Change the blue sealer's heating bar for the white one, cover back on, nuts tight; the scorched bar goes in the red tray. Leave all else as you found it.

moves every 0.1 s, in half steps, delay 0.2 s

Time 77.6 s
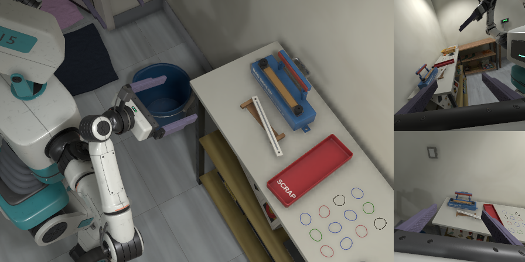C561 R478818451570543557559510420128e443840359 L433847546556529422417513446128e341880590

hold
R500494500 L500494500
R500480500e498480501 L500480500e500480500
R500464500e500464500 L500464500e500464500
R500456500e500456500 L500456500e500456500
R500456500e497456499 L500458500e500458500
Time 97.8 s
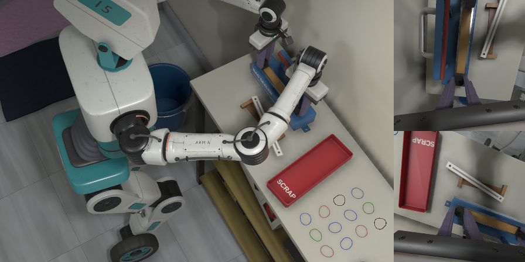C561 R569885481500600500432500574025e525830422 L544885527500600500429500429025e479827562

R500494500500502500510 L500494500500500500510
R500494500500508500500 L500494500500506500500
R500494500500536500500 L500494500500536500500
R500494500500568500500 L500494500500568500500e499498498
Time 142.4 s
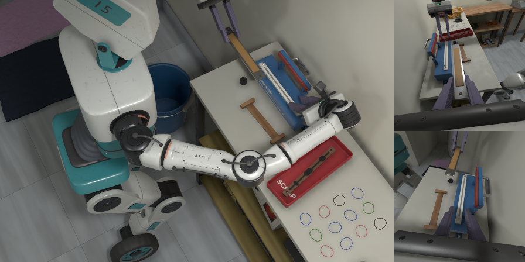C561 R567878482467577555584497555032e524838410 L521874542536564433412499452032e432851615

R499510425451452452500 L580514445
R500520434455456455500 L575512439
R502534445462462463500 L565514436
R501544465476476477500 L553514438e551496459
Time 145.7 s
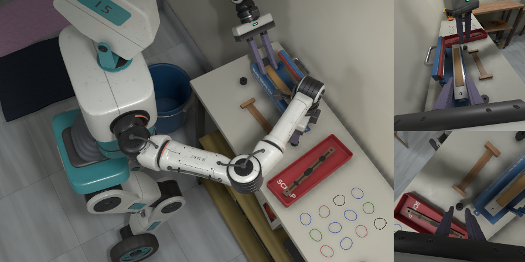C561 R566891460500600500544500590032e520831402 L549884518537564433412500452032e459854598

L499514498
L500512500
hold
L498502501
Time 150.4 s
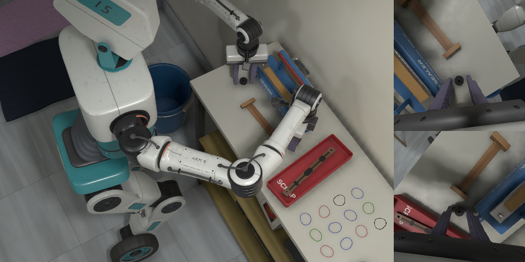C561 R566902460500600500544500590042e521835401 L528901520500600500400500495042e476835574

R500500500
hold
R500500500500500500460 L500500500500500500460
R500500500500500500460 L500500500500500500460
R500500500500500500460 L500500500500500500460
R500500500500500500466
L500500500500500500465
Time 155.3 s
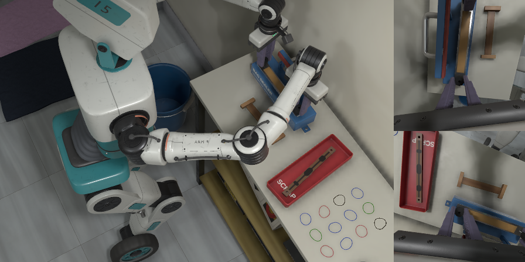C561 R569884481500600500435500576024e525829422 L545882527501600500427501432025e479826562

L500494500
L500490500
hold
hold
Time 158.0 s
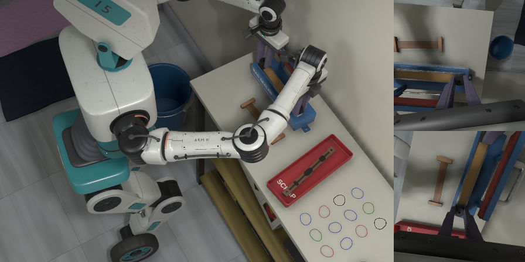C561 R569884481500600499589500545024e524826422 L544884527500600500452500587025e479829562

R501504502502620499500 L499502498500618500500
R501504502502620499500 L497502499500618500500e501500502
R501504502501620497500 L497502499500618500500
R501504502501620497500 L497502499500618500500
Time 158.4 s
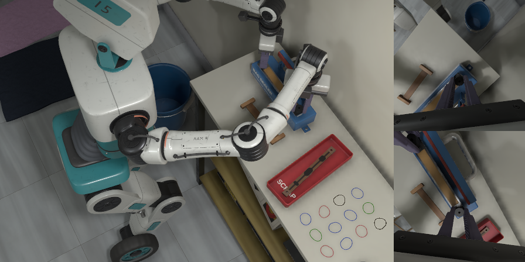C561 R569884481499600500591501458024e524825422 L544884527500600500538500592025e479830562

R501504502499620498500 L497502499500620500500e499498503
R503504501499618498500 L497502499500620500500
R502504499499618498500 L497502499500618500500
R502504499499620498500 L497502499500618500500
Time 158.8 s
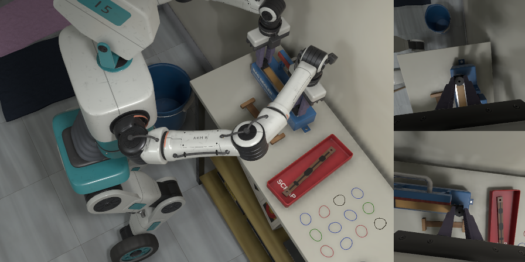C561 R569884481499600500524500403024e523823422 L544884527500600500596500528025e479830562

R502504499499620498500e496486500 L496502501500618500500
R502504499499620498500 L496502501500618500500
R500504500497620499500 L498502501500620500500e496498506
R500504500498620501500 L498502501500620500500
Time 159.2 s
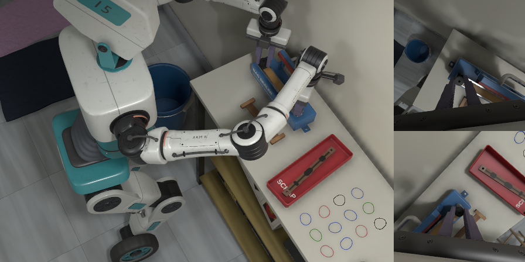C561 R569884481500600501440500420024e523821422 L544884527500600500582500443025e480831562

R500504500498620501500 L498502501500618500500
R499504498498614501500 L499502503500614500500
R499504498498592501500 L499502503498594501500e500500504
R499504498498564501500 L499502503498568501500
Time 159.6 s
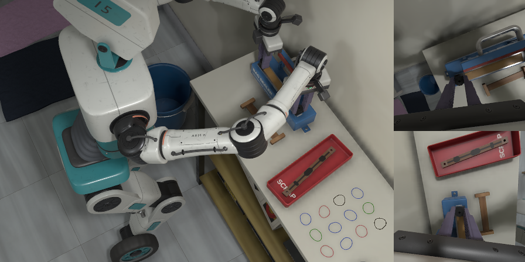C561 R569884481500600501400500497024e522819422 L544884527500600501507501400025e480831562

R500504500500534500500 L499502503498536501500
R499504498498512501500
hold
hold
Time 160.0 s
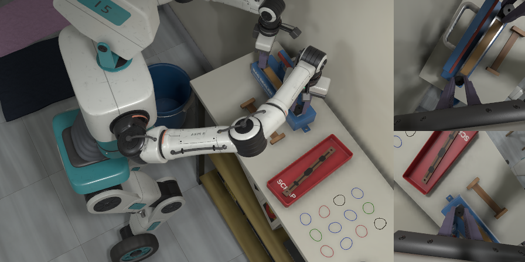C561 R569884481500600500407500536024e522818423 L544884527500600500465500406025e480831562

R499504498498500501511 L498502501500498500510
R499504498500494500500 L498502501500492500500
R499504498500466500500 L498502501498464501500
R500504500498432501500 L498502501498432501500
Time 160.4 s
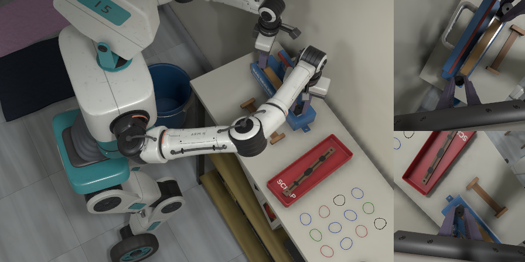C561 R569884481500600500407500536024e522818422 L544884527500600501465501406025e480831563

R500504500498406501500 L498502501498404501500e499498503
R501500502500390500500 L501500502500388500500
R500498500500384500500e501504497 L502498499500384500500
R500498500500382500500 L501500497500384500500
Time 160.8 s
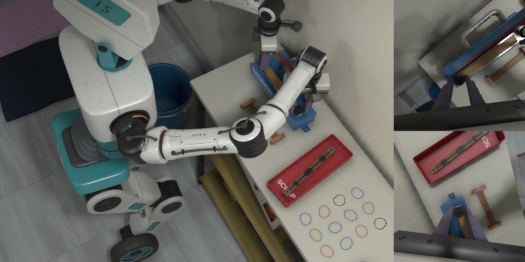C561 R569885481500600500402500481035e523821422 L544885527500600500521500402035e479831563

R500498500500382500500 L500502500500382500500
R502500499500382500500 L500500500500382500500e498496501
R500500500500382500500 L500500500500382500500
R500500500500384500500 L500498500500382500500
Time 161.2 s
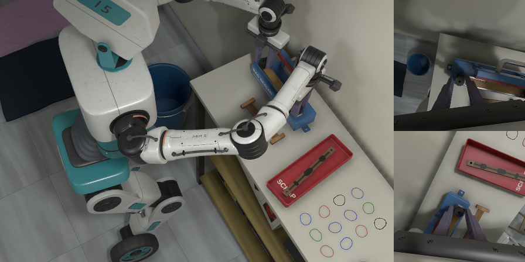C561 R569885481500600500453500412035e523822422 L544885527500600500589500454035e479831562

R501500502500384500500 L500500500500382500500e498494501
R500500500500382500500 L500500500500382500500
R500500500500382500500 L500500500500382500500
R500500500500382500500 L500500500500382500500
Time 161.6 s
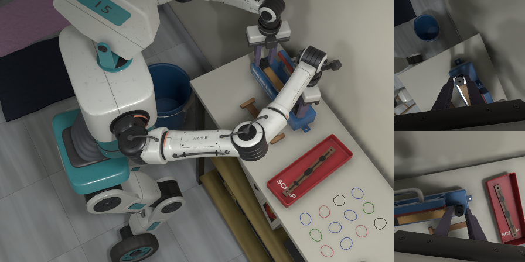C561 R569885481500600500538500408035e524824422 L544885527500600500592500540035e479830563

R500500500500382500500e500502500 L500500500500382500500e498494501
R500500500500382500500 L500500500500382500500
R500500500500382500500 L500498500500384500500
R500500500500382500500 L500500500498384501500e500496500
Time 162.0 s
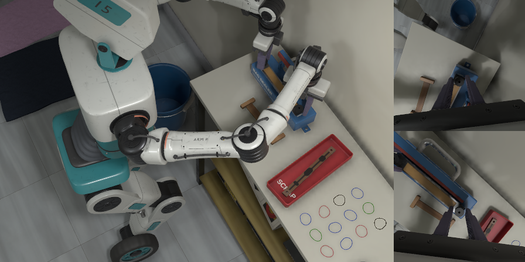C561 R569885481500600500596500472035e524825422 L544885527500600500526500596035e479829562

R500500500500382500500 L500502500498382501500
R500500500500384500500 L500500500500382500500
R500500500498384501500 L500500500500382500500e500494500
R500500500498382501500 L499500498500382500500
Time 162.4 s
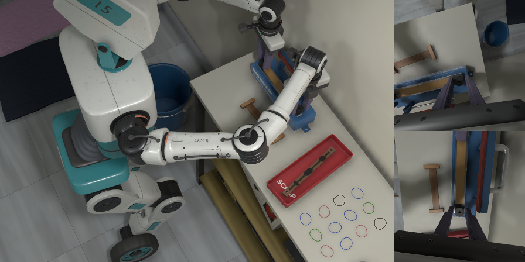C561 R569885481500600500588500548035e524827421 L544885527500600500451500587035e479829563

R500500500500382500500 L500500500500382500500
R500500500500382500500 L500500500500382500500e499494498
R500500500500382500500 L500500500500382500500
R500500500500388500500 L500498500500386500500
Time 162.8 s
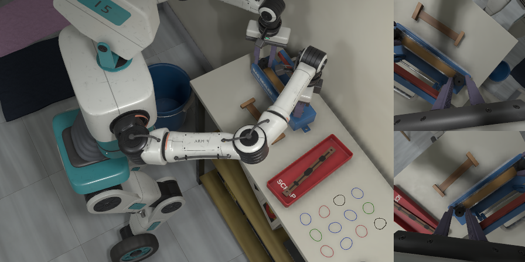C561 R569885481500600500508500600035e525829422 L544885527500600500400500506035e479828562

R500500500500412500500 L500500500500408500500
R500500500499440498500 L500500500500434500500e498494501
R500500500499470498500 L500500500500464500500
R500500500500490500500
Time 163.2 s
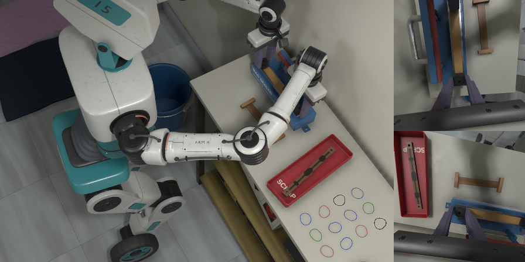C561 R569885481500600500443499582035e525830422 L544884527500600500420500440035e479827562

hold
hold
R500500500500502500465 L500500500500502500466
R500500500500510500500 L500500500500508500500
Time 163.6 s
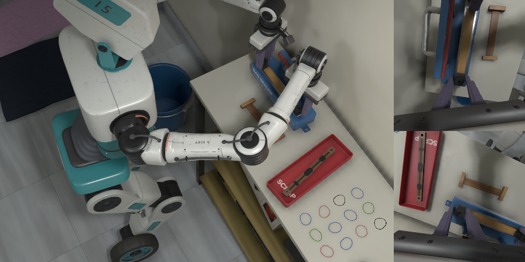C561 R569885481500600500432500573035e525830421 L544884527500600500430500428035e479827562

R500500500500540500500e498490501 L500500500500538500500
R500500500500574500500 L500502500500574500500
R500500500500598500500 L499502498500598500500
R500500500500610500500 L499502498500612500500e499500503
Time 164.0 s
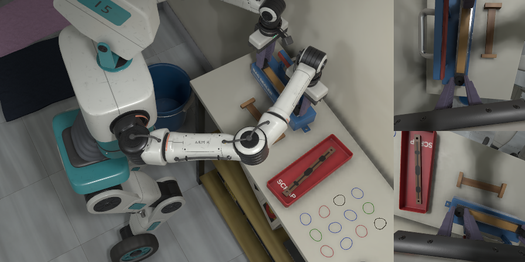C561 R569885481500600500442500582025e525829421 L544884527500600500422500438026e479827562

R502500499500616500500 L499502498500616500500
R502500499500618500500 L499502498500616500500
R502500499500618500500 L499502498498618501500
R502500499500616500500 L499502498500618500500e499502503
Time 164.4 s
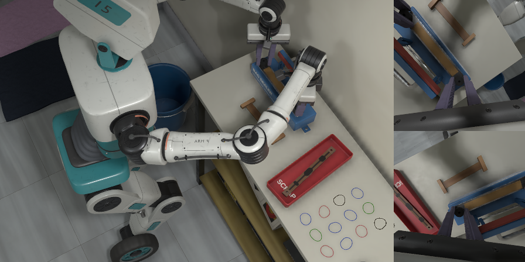C561 R569885481500600500529500596025e525828422 L544884527500600500403500523026e479828562

R502500499500616500500 L497502499500618500500
R499500498502618499500e499490496 L497502499500616500500
R499500498502618499500 L497502499500616500500
R499500498500616500500 L497502499500618500500
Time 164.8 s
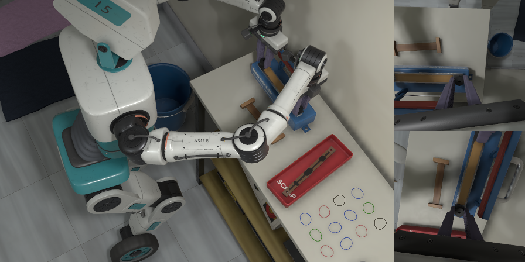C561 R569885481500600500592500539025e524826422 L544884527500600500457500590026e479829562

R499500498500616500500 L497502499500618500500e501502502
R499500498500618500500 L498502501500616500500
R499500498500618500500 L498502501500616500500
R499500498500616500500e497488497 L498502501500618500500e502502499
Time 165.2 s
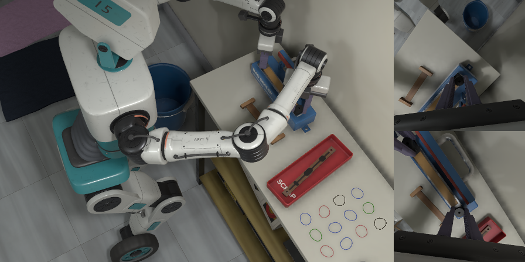C561 R569885481500600500588500453025e524825422 L544884527500600500542500591026e479830563

R499500498500616500500 L498502501500618500500
R499500498499618498500 L498502501500616500500
R499500498499618498500 L498502501500616500500
R499500498500616500500 L498502501500618500500e500498500
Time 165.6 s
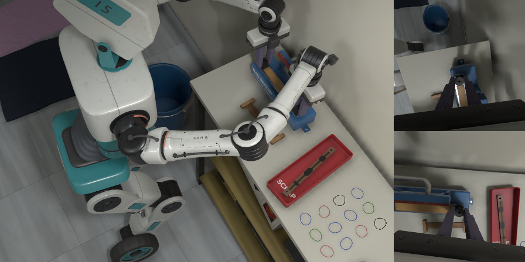C561 R569885481499600500531500405025e524824422 L544885527500600500594500535026e479830563

R497500499500616500500 L500502500500618500500
R498500501500618500500 L500502500500616500500
R498502501500618500500e496484501 L500502500500616500500
R498502501500616500500 L500502500500616500500
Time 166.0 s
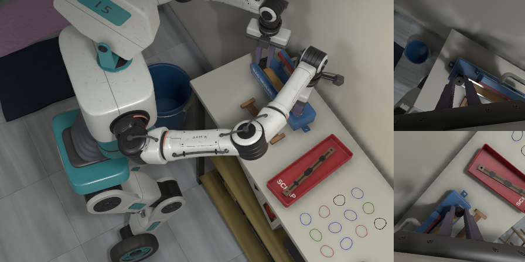C561 R569885481500600500437500423025e523822422 L544885527500600500581500441026e480831562

R498502501500616500500 L500502500500618500500
R500502500500612500500 L500502500500614500500e498496501
R500502500500588500500 L500502500500592500500
R500502500500560500500 L500502500500566500500
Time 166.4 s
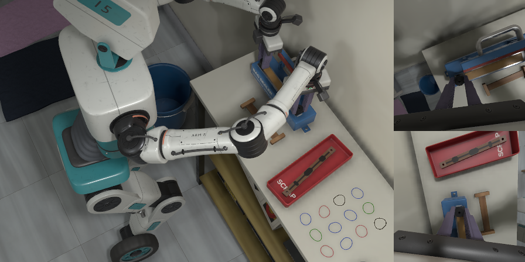C561 R569885481500600500400500500025e522819422 L544885527500600500506500400026e480831562

R500502500500532500500 L500502500500536500500
hold
hold
R500502500500498500510 L499502498500500500510
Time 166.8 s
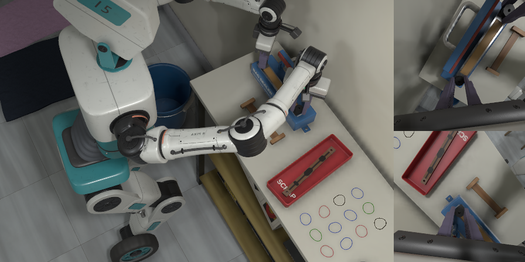C561 R569885481500600500407500537025e522818423 L544885527500600500465500406026e480831562

R500502500500492500500 L499502498500494500500
R500502500500464500500 L500502500500464500500
R500502500500432500500 L500502500500432500500
R500498500500406500500 L500502500500404500500
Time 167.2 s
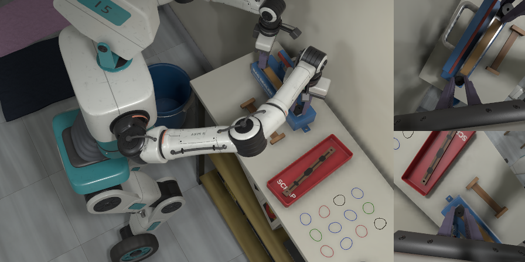C561 R569885481500600500405500532031e522819423 L544885527500600500469500405026e480831562

R500498500500390500500 L500500500499388498500e498496507
R500500500500384500500 L500498500500384500500
R502500499499382498500 L500498500500382500500
R502500499499382498500 L500500500500382500500e500496500
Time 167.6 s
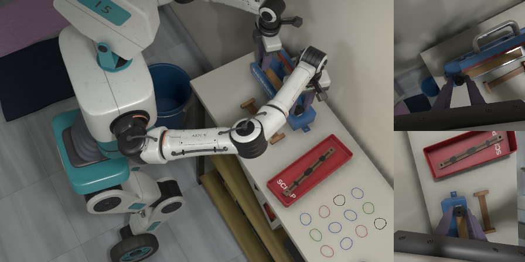C561 R569885481499600500408499461035e523821422 L544885527500600500541500409036e480831563

R500500500500382500500 L501500502500382500500
R500500500500382500500e503504501 L500500500500382500500
R500500500500382500500 L500502500501382502500
R500500500500382500500 L500500500500382500500e498494501
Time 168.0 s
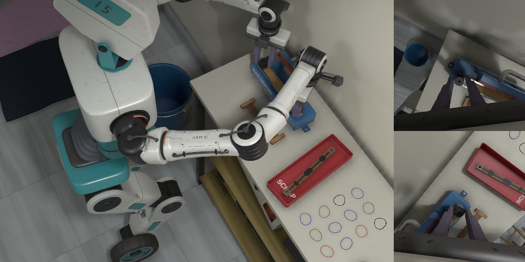C561 R569885481500600500462500407035e523823422 L544885527500600500593500464036e479831563

R500502500500382500500 L500500500500382500500
R500500500500382500500 L498500501500382500500
R500500500500382500500 L499500498500384500500e499496498
R500500500500384500500 L500500500500382500500
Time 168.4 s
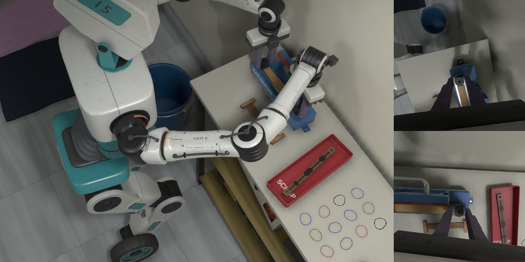C561 R569885481500600500549500413035e524824422 L544885527500600500586500550036e479830563

R500500500500384500500 L500498500498382501500
R500500500500382500500 L500500500498382501500e500496500
R500500500500382500500 L500500500500382500500
R500500500500382500500 L500500500500382500500
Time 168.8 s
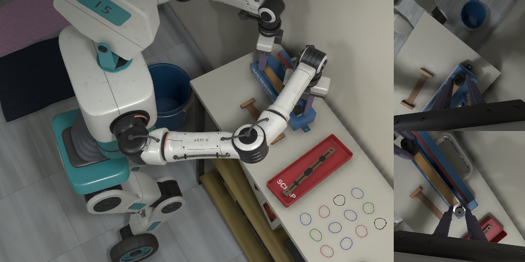C561 R569885481500600500600500493035e524827421 L544885527500600500504500600036e479829563

R500500500500382500500e501500502 L500500500500382500500e500496500
R500500500500382500500 L500500500500382500500
R500500500499382498500 L499500498500384500500
R500502500497382499500 L500502500498384501500e498494501
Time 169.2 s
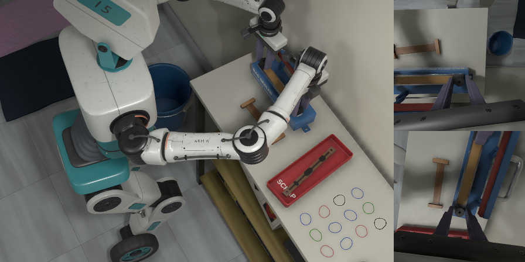C561 R569885481500600500568500574035e524827421 L544885527500600500425500566036e479829563

R500500500498382501500 L500500500498382501500
R500498500500384500500 L501498502500382500500
R500500500500388500500 L500500500500386500500
R500502500500410500500 L500500500500406500500e498492501
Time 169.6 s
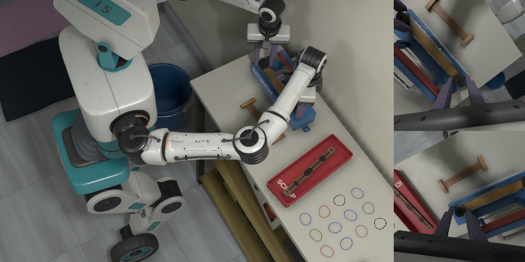C561 R569885481500600500485500599035e525829421 L544885527500600500401500483036e479828562

R501500502500440500500 L500500500500434500500
R500498500500470500500 L500500500500464500500
L500502500500488500500
hold
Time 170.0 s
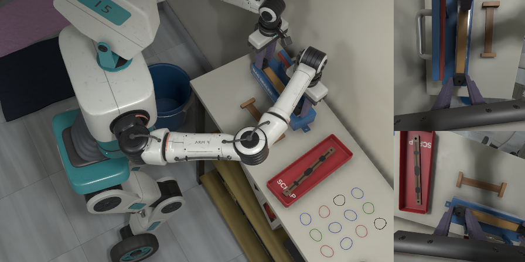C561 R569885481500600500435500576035e525830421 L544885527500600500427500432036e479827562

R500500500500500500500
hold
hold
R500500500500502500465 L500500500500502500465
R500500500500508500500 L500500500500508500500
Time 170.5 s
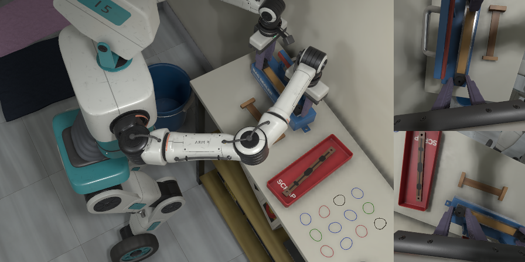C561 R569885481500600500432500573035e525830422 L544885527500600500431500428036e479827562

R500500500500538500500 L500500500500538500500
R500500500500574500500 L500500500500574500500
R500500500500600500500e498490501 L500500500500600500500
R500500500500612500500 L499500498500612500500
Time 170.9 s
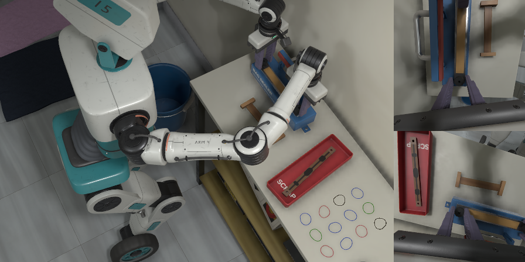C561 R569885481500600500448500585026e525830422 L544885527500600500418500443029e479827562

R500500500500616500500 L499500498500616500500e500500500
R500500500500616500500 L499500498500616500500
R500500500500616500500 L499500498500616500500
R500502500500618500500 L499500498500618500500
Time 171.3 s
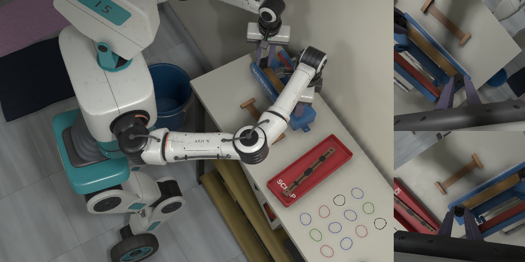C561 R569885481500600500529500596025e525828421 L544885527500600500403500523026e479828562

R500502500500618500500 L499500498500618500500e498500501
R499502498500616500500 L497500499500618500500
R499502498500616500500e497490499 L497500499500618500500
R499502498500618500500 L497500499500616500500
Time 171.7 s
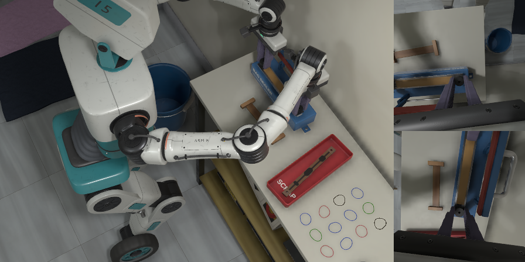C561 R569885481500600500592500538025e524827422 L544885527500600500457500590026e479829562

R499502498500618500500 L497500499500616500500
R499502498500618500500 L498500501500618500500e502500499
R499502498502618499500 L498500501500618500500
R499502498502616499500 L498500501500618500500
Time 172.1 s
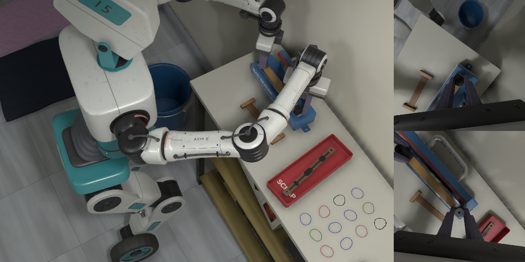C561 R569885481500600500588500453025e524825422 L544885527500600500542500591026e479830562

R499502498500616500500 L498500501500616500500e499500503
R499502498500618500500e496486500 L498500501500616500500
R499502498502618499500 L498500501500618500500
R499502498500616500500 L498500501500618500500
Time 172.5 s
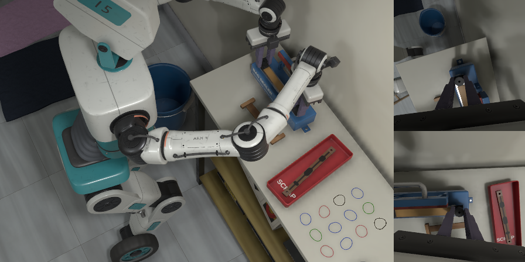C561 R569885481500600500519500402025e524824422 L544885527500600500597500525026e479830562

R500502500500616500500 L500500500500616500500
R500502500500618500500 L500500500500616500500e497500503
R500502500499618498500 L500500500500618500500
R500502500499618498500 L500500500500618500500
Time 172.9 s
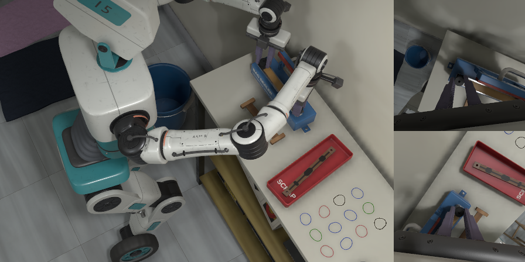C561 R569885481499600500428499431025e523821422 L544885527500600500574500432026e480831562

R500502500499616498500 L500500500500618500500e497500503
R500502500499612498500 L500500500500612500500
R500502500499588498500 L500500500500592500500
R500502500499558498500 L500500500500566500500
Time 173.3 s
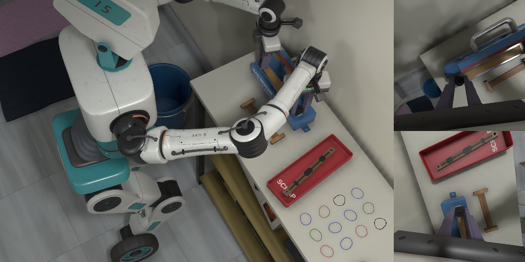C561 R569885481499600500400499500025e523820423 L544885527500600500505500400026e480831562

R500502500499530498500 L500500500500536500500
hold
hold
R500502500499498498510 L499500498500500500510
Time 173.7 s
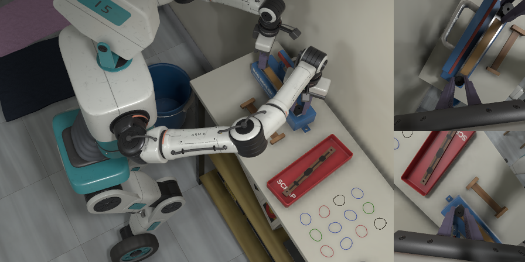C561 R569885481500600500407499537025e522819423 L544885527500600500464500407026e480832562

R500502500499492498509 L499500498500494500500
R500502500499464498500 L500500500500466500500
R500502500499432498500 L500500500500432500500e498494501
R500500500499404498500 L500500500500406500500
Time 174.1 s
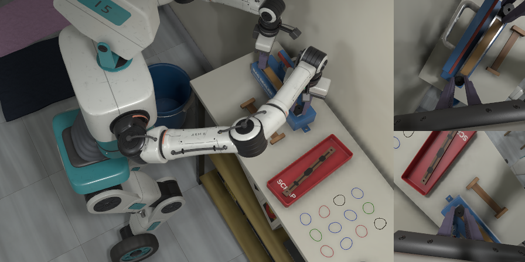C561 R569885481499600500404499527035e522819422 L544885527500600500475500403036e480832562

R500498500500388500500e502504499 L500500500500390500500
R500500500500384500500 L500500500500382500500
R500500500500382500500 L501500502500382500500
R502500499500382500500 L500500500500382500500e498494501
